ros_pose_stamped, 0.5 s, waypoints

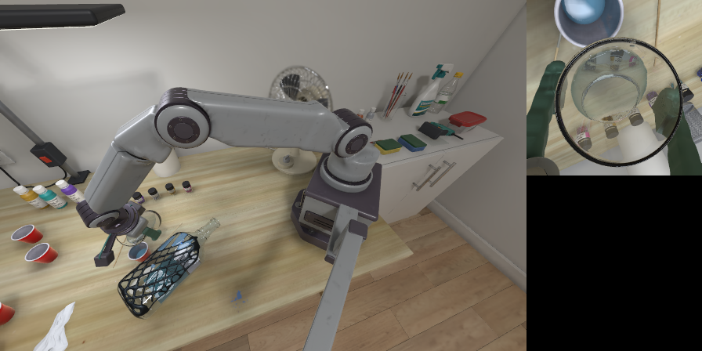R 469 334 82, 40 -16 -90, 91 17 38, 87. Camera 38 388 548, 32 -62 -71, -89 -46 0
pose: {position: {x: 0.4693, y: 0.3344, z: 0.0816}, orientation: {x: 0.642, y: 0.734, z: 0.074, w: 0.210}}
gripper: {position: 0.0871}

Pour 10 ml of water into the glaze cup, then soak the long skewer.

pose: {position: {x: 0.4675, y: 0.3366, z: 0.0822}, orientation: {x: 0.613, y: 0.723, z: 0.041, w: 0.316}}
gripper: {position: 0.0551}
